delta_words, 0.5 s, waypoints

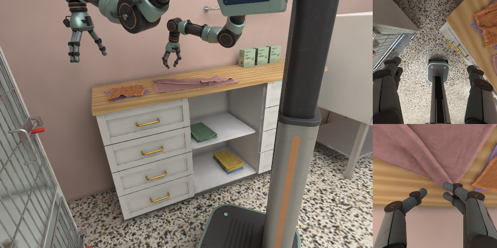R -110 249 1345, -20 95 24, -85 -5 -52, 31, tips 0 -24 145, 12 23 146, -12 24 146. L -379 100 863, 0 100 0, 40 0 92, 126, tips 0 75 145, 12 -74 147, -12 -74 147. Camera 1249, -3 44 90, 100 7 0

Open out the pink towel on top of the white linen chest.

R right 88 up 1 near 44 tipnear 9 cw 33 tipright 1t500500500i500500500m500500500 L right 0 tipaway 0
